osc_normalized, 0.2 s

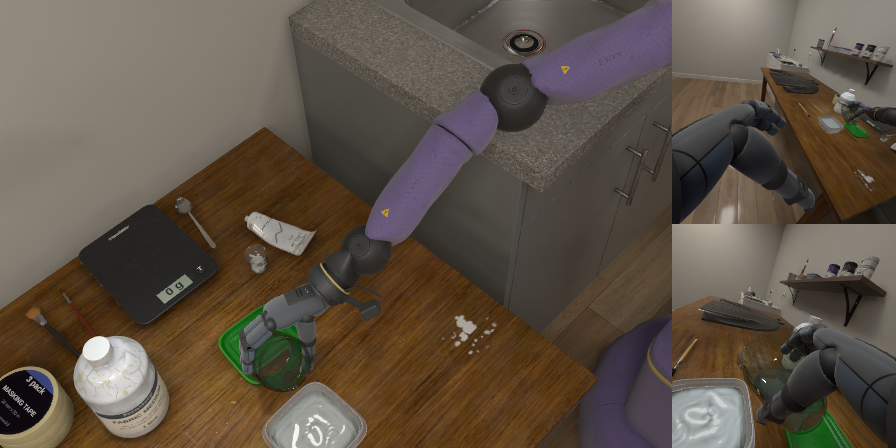R 767 -455 117, 53 17 -83, 76 -52 39, 74, tips 17 -3 106, 26 86 107, 7 86 107. L 475 62 263, 2 -78 -63, -100 -2 0, 83, tips 17 11 104, 26 -92 107, 7 -92 107. Camera 993 39 1078, -37 -50 -78, -73 68 -9

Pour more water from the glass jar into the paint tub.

[0.002, -0.007, -0.002, -0.008, -0.002, 0.000, -0.43, 0.000, 0.000, 0.000, 0.000, 0.000, 0.000, 0.000, 0.000, 0.000, 0.000, 0.000, 0.000, 0.000, 0.000, 0.000, -1.00, 0.000, 0.000, 0.000, 0.000, 0.000, 0.000, 0.000, 0.000, 0.000]
